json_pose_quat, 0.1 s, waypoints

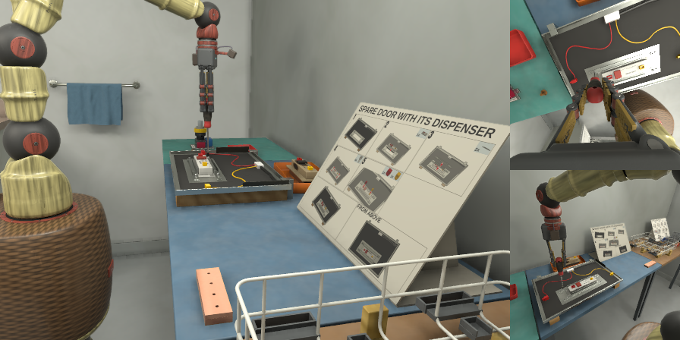R 491 240 190, 0 0 -100, -20 -98 0, 30. Camera 431 -1037 301, 17 95 -25, 99 -17 2
{"arm": {"position": [0.491, 0.240, 0.190], "rotation": [0.000, 0.995, -0.100, 0.001], "gripper": 0.030}}

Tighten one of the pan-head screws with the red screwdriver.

{"arm": {"position": [0.491, 0.241, 0.186], "rotation": [0.002, 0.896, -0.444, -0.001], "gripper": 0.000}}
